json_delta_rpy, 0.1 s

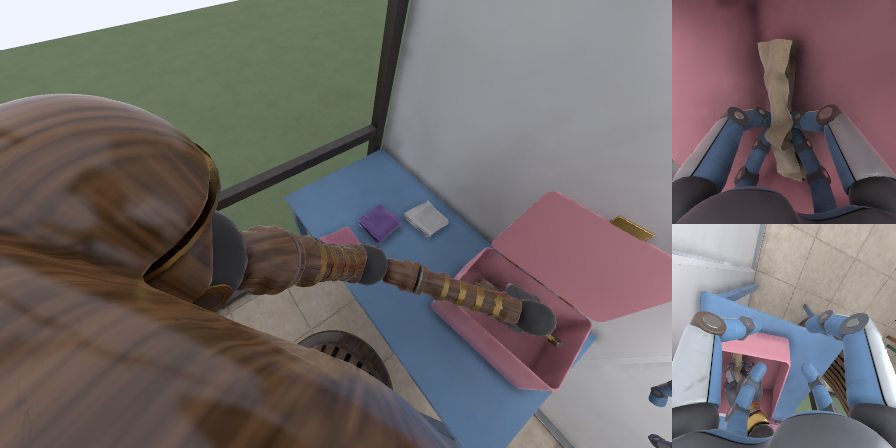R 397 -580 1069, 0 0 -100, -71 71 0, 90, tips 0 -55 179, 54 0 179, 0 54 179, -54 0 179. L 596 -328 835, 50 -15 -85, -78 -51 -37, 16, tips 0 17 176, 21 -7 177, 7 -19 176, -15 3 175. Base. Head 35 58. Camera 89 35 1686, 43 31 -85, 57 -82 0

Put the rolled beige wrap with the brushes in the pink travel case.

{"right": {"position": {"x": 0.5, "y": -0.3, "z": -0.4}}, "left": {"position": {"x": -2.2, "y": 0.2, "z": -0.9}, "rotation": {"roll": 0.5, "pitch": 1.0, "yaw": 0.3}, "grip": 0.27, "thumb": {"thumb_x": 0.0, "thumb_y": 4.1, "thumb_z": 0.0}, "index": {"index_x": 11.0, "index_y": 2.7, "index_z": 0.7}, "middle": {"middle_x": 0.0, "middle_y": -10.3, "middle_z": 0.6}, "ring": {"ring_x": -10.5, "ring_y": -0.8, "ring_z": 0.9}}}
